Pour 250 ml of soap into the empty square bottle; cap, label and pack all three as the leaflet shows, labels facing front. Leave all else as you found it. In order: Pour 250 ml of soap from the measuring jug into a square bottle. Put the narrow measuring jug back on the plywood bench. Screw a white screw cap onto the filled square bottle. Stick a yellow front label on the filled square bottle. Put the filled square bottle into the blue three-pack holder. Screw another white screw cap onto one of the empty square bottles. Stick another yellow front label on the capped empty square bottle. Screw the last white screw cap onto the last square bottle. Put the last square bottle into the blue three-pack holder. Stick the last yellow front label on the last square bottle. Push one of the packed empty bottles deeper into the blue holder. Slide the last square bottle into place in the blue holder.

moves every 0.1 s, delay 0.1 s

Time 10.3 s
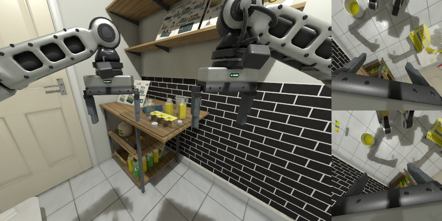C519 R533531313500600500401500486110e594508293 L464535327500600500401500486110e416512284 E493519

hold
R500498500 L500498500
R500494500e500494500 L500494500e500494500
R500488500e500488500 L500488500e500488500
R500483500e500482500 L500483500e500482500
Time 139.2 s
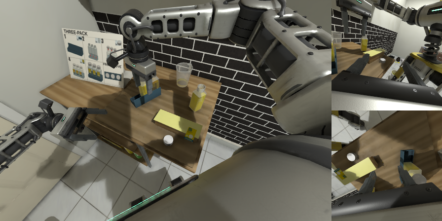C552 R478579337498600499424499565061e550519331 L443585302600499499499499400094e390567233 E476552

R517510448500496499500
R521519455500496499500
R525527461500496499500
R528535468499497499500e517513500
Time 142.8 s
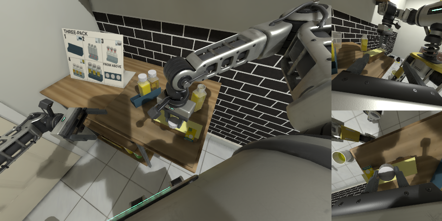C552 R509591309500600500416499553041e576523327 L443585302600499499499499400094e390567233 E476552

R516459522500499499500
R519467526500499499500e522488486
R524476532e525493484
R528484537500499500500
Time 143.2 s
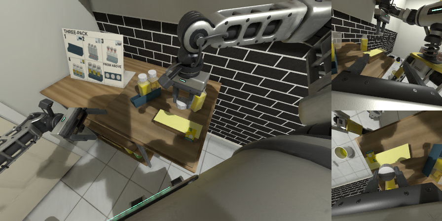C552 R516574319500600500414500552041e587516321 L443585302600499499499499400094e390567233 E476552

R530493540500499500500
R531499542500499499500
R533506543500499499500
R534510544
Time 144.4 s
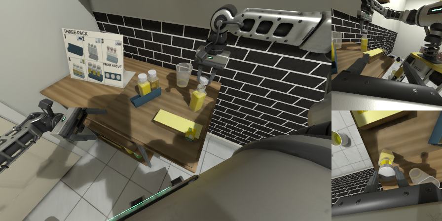C552 R543578354500600500413500549041e601522312 L443585302600500499499499400094e390567233 E476552

R499500500
hold
R499500500
hold
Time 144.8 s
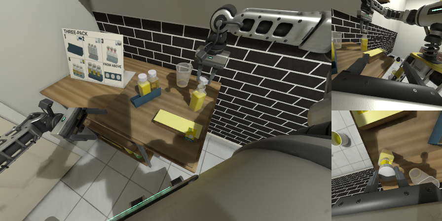C552 R542578354500600500413500549041e601522312 L443585302600500499499499400094e390567233 E476552

hold
hold
R500504499495500503500
R500508497490500506500
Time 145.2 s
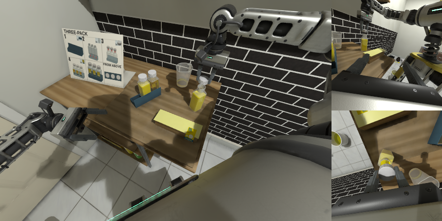C552 R542579354500600499413500549041e601522312 L443585302600500499499499400094e390567233 E476552

R500509498487500508500
R500508499487500508500e495499504
R499506498491500505500e496500504
R498502497496500502500e498501502 L499500500
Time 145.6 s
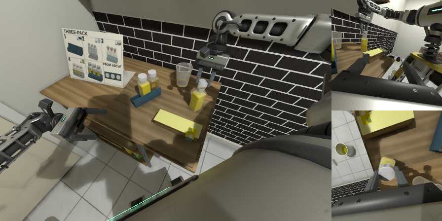C552 R542582353489597480413500549041e599523313 L443585302600500499499499400094e390567233 E476552

R498502496
R498502496
R499502497503500498500
R500502498506500496500
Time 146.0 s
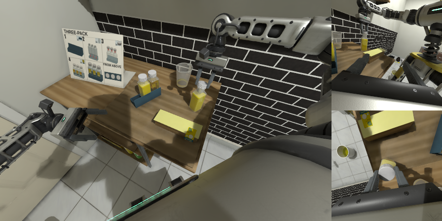C552 R541583352490598481413500549041e600523313 L443586302600499499499499400094e390567233 E476552

R500503500510500495500
R500505501512500494500
R500507501510500494500
R500507501508500495500
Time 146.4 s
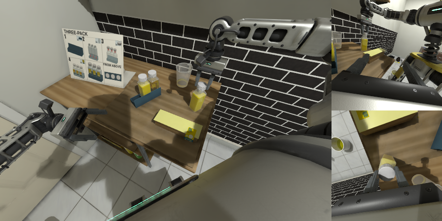C552 R541585352498600496413500549041e601523312 L443586302600500499499499400094e390567234 E476552

hold
hold
hold
hold
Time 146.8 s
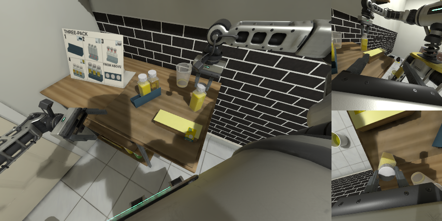C552 R541586352500600499413500549041e601523312 L443586302600500499499499400094e390567234 E476552

R501502500500511499500
R501503500500530499500
R501503500500543499500
R501503500500548499500
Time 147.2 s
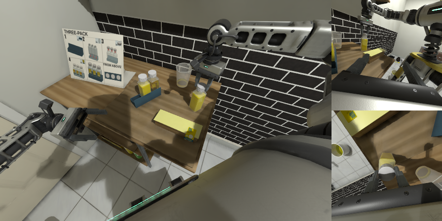C552 R541586352500600500435500576041e601524312 L443586302600500499499499400094e390567234 E476552

R501503500500549499500
R501504500500549499500
R501504500500549500500
R501503500500549500500
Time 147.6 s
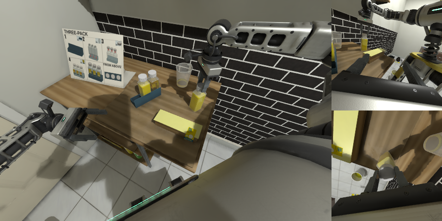C552 R541586352500600500501500600041e601525312 L443586302600500499499499400094e390567234 E476552

R501503500499549499500
R501503500499549499500
R501503500500550500500
R501504499500550500500
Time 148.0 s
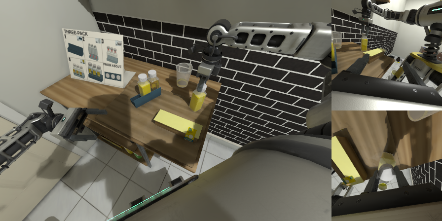C552 R541586352500600500566500575041e601525312 L443586302600499499499499400094e390567234 E476552

R500504500499549500500
R500503500499549500500
R500504500499549500500
R501504499499549500500
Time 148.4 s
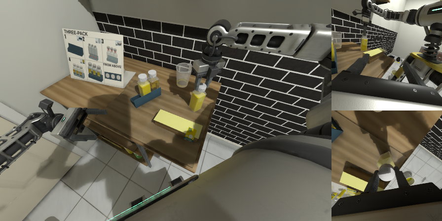C552 R541587352500600500599500514041e601526312 L443586302600499499499499400094e390567234 E476552

R501504499499549500500
R501503500499549500500
R501503500499549500500
R500503499500550500500
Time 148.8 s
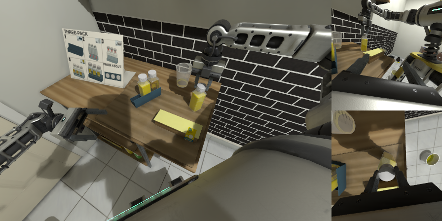C552 R541587352500600500584500446041e601526312 L443586302600500499499499400094e390567234 E476552

R500504499500550500500
R501504500499549500500
R501503500499549500500
R501503500500549500500
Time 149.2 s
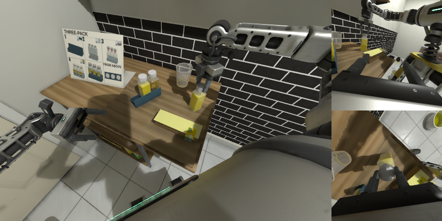C552 R541587352500600500537500407041e601527312 L443586302600499499499499400094e390567234 E476552

R501503500500549500500
R500504500500543500500
R500504500500526500500
hold
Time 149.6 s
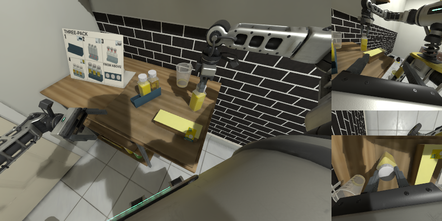C552 R541587352500600500472500404041e601528313 L443586302600500499499499400094e390567234 E476552

hold
R499493497
R496483495500496500500
R492479493501476501500
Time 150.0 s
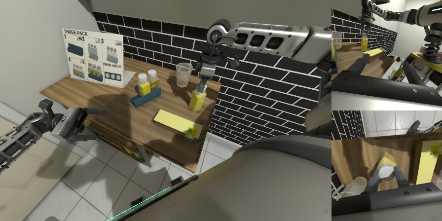C552 R541584351500600500473500404041e601527312 L443586302600500499499499400094e390567233 E476552

R490483491500455501500
R488485488500444500500e496494503
R486485487500441500500e495493504
R485485485500441500500e494495505
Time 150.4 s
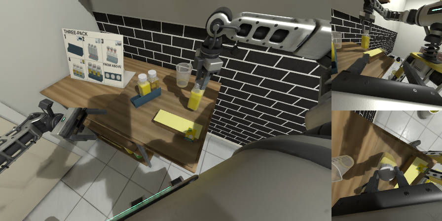C552 R536577346500600500546500411041e600525313 L443586302600500499499499400094e390567233 E476552

R485486485500441500500e494496505
R485486485500441500500e492494506
R485487485500441500500
R485488485500441500500
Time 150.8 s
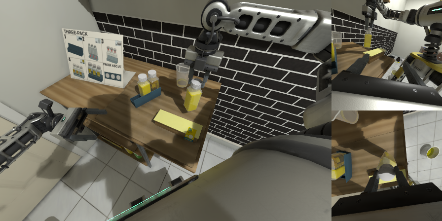C552 R529572340500600500597500477041e597523316 L443586302600500499499499400094e390567233 E476552

R484490484500441500500
R484491484500441500500
R483492484500441500500
R483493484500441500500e490494507
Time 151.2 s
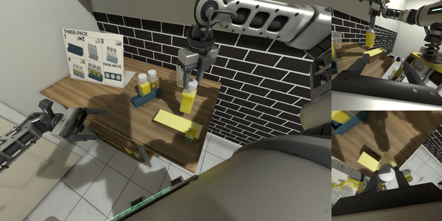C552 R523568333500600500580500560041e593523319 L443586302600500499499499400094e390567233 E476552

R483495483500441500500
R483496483500441500500
R483498482499441500500
R482498482499442500500
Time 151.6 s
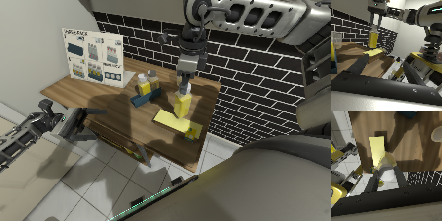C552 R515566326500600500506500600041e587521322 L443585302600500499499499400094e390567233 E476552

R482499482500442500500
R482499483500441501500e482498508
R482499483500441500500e483497508
R482499482500441500500e479498508
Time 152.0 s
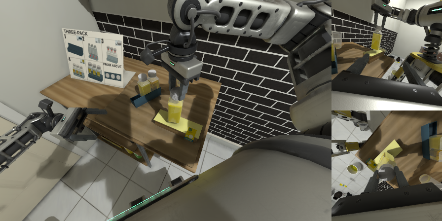C552 R508566318500600500428500569041e579521326 L443585302600500499499499400094e390567233 E476552

R482499482500441500500
R482499482499441500500
R483500482500441500500 L504500499500502500500
R482500482500441500500 L522500498500510500500
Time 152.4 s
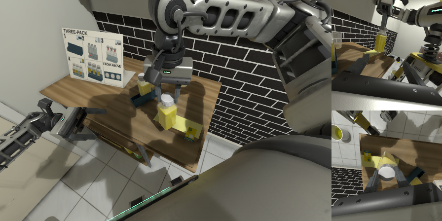C552 R501565311500600500400500500041e571521329 L443585302600500498498499400094e390567233 E476552

R482499482500441500500e475501506 L541500497501518501500
R483499483500441500500e473500504 L551500496501522501500
R483500483500441500500e475503504 L551500495500523500500
R482500482500442500500e473504503 L549501493500522500500
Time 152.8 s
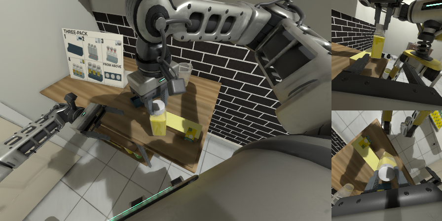C552 R493566303500600500444500417041e558523331 L463585301595500469469500405094e400569249 E476552

R482498482500442500500e473501502 L547500491500520500500
R482499482500442500500e473503501 L543500487500512500500
R484499484500447500500e476503500 L540500484
R490499490500467500500 L537500481
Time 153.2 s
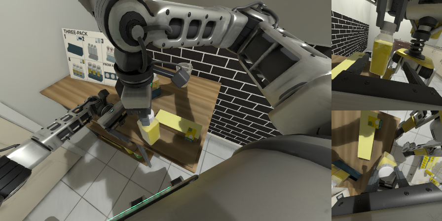C552 R486566296500600500515500401041e549524332 L480586297587500451451500413094e409570257 E476552

R497499496500487500500 L533500482
R500499500 L521500489
L507500496
L500500499
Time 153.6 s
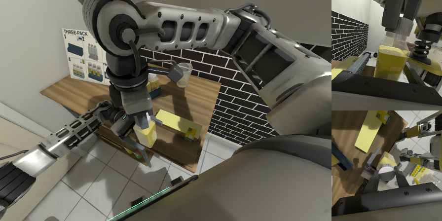C552 R484566294500600500535500406041e545525331 L491586291587500451451500413094e410574254 E476552

hold
hold
hold
hold
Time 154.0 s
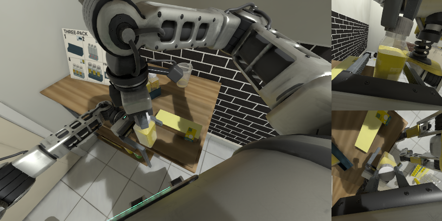C552 R484566294500600500535500406041e545525331 L491586291587500452452500413094e410574254 E476552

R501499500
hold
hold
hold
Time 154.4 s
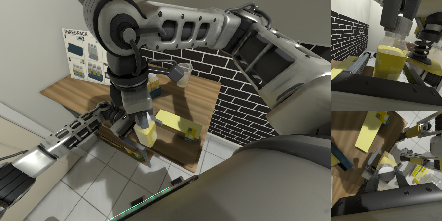C552 R485566294500600500534500406041e545525331 L491586291587500452452500413094e410574254 E476552

L500500500500500500460
L500500500500500500460
L500500500500500500460
L500500500500500500460
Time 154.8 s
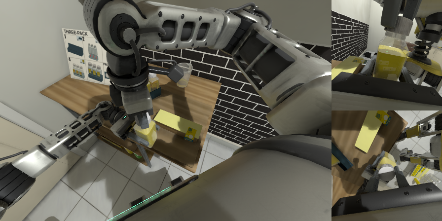C552 R485566294500600500534500406041e545525332 L491586291588500452452500412054e410574254 E476552

L500500500500500500460
L500500500500500500490
L500500500500500500490
L500500500500500500490
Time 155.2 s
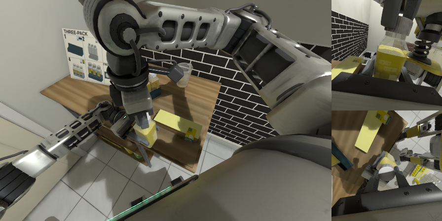C552 R485566294500600500534500406041e545525332 L491586291587500451451500413052e410574254 E476552

R500500500500512500500
R500500500500533500500
R500499500500548500500
R500499500500553500500
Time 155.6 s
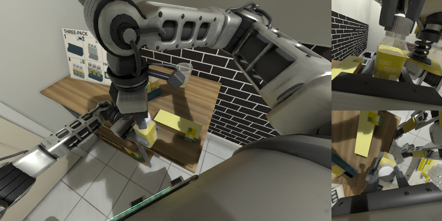C552 R485566294500600500494500400041e545524331 L491586291587500451451500413052e410574254 E476552

R500500500500554500500
R500500500500554500500e501491499
R500500500500554500500
R500499500500555500500
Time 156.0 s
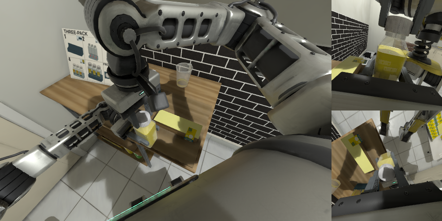C552 R485566294500600500425500434041e546521331 L491586291587500451451500413052e410574254 E476552

R500499500500555500500
R500500500500554500500
R500500500500554499500
R500500500500554499500e501490499
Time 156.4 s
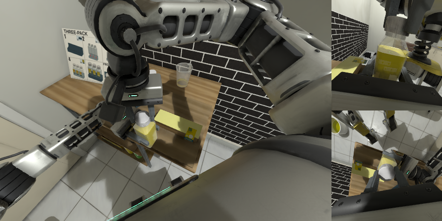C552 R484566294500600500400500508041e547519331 L491586291587500451451500413052e410574254 E476552

R501500500500554499500
R501499500500554499500
R501499500500555499500
R500500500500555499500
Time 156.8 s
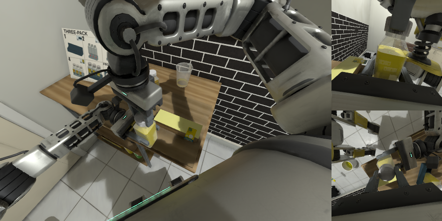C552 R485566294500600500428500570041e547516331 L491585291587499451451500413052e410574254 E476552

R500500500500554499500
R501500500500554499500e501489498
R501500500500554499500
R501499500500554499500 L500500500501500501500
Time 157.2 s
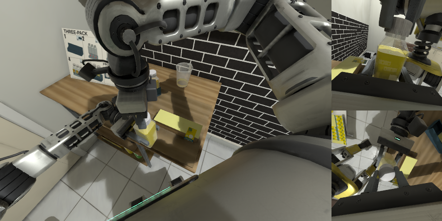C552 R485566295500600500509500600041e548511330 L491585291587499451451500413052e410574254 E476552

R500500500500554499500
R500500500500555499500
R500500500500555499500
R501499500500554500500e501488497
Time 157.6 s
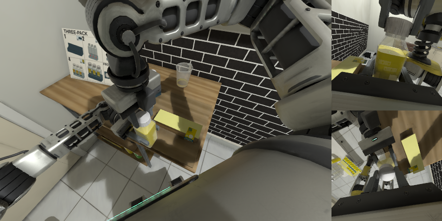C552 R485567295500600500578500563041e548508329 L491585291587500451451500413052e410574254 E476552

R501499500500554500500
R500500500500554500500
R500500500499555499500 L500500500
R500499501500557499500e501487496
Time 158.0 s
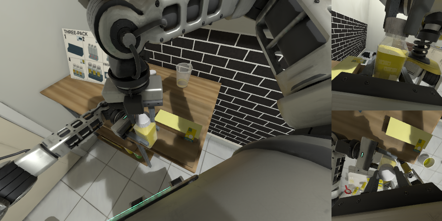C552 R485567294500600500600500492042e548504328 L491586290586500448448500414052e411574255 E476552

R500500501500547500500
R500500500500527500500
hold
hold
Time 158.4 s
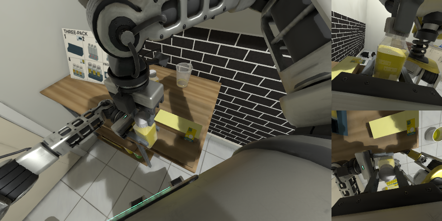C552 R485567294500600500590500455041e548501327 L491586290585500448448500415052e411573256 E476552

hold
hold
L501500503
hold
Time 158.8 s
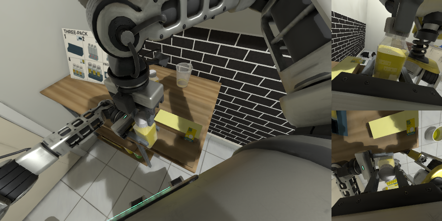C552 R485567294500600500589500455041e548501327 L491586290585500448448500415052e411573256 E476552

R500500500
hold
hold
L501500502499495500532
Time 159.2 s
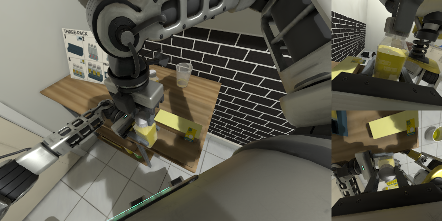C552 R485567295500600500589500455041e548501327 L491586290585500448448501415052e411573256 E476552

hold
hold
hold
L492500505500499500504
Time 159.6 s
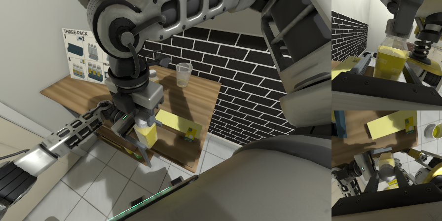C552 R485567294500600500587500451041e548501327 L491586291587500451451500413084e410574255 E476552

L477500513
R501498501500497501500 L469500518499499501500
R501496503501492501500 L470501518495498502500
R504491507501480503500 L488505510484495505493
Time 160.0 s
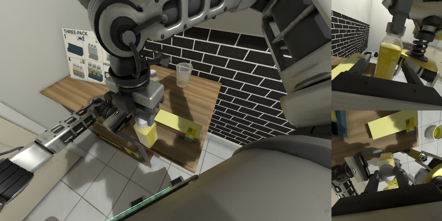C552 R485567295499600500589501454041e549501327 L482586297588500452452498412088e409572256 E476552

R507484513502463507500 L516510499467489509500e493506487
R510479516503452509500 L536515491455485513493
R510478517503449509500 L542517489451483514500
R510478517504448509500 L542519488450483514494
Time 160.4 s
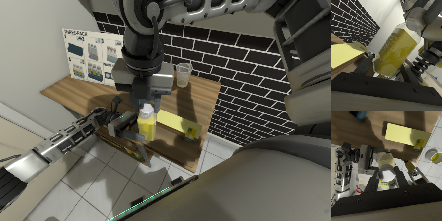C552 R488560300489599499599511508041e559504328 L489590296595493470471449419074e407573252 E476552

R512479516504448510500e534513495 L541519489450483514500
R514481514503448510500e532513494 L540519489450483514493
R516483512503448509500e528514494 L538519489451483514500
R518486510506448509500 L534518491451483514493
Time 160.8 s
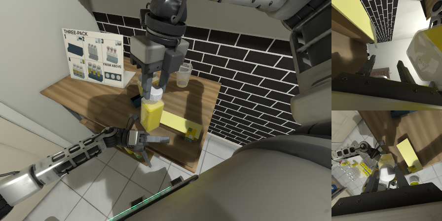C552 R494551307478597490556521580041e576512325 L508599291600504500504402481061e403575244 E476552

R519488509510449511500 L531517492452483514500
R520490508513451513500 L527514496464487511470
R522492507516452515500 L523511502482493506500
R523494506518453516500 L516506504
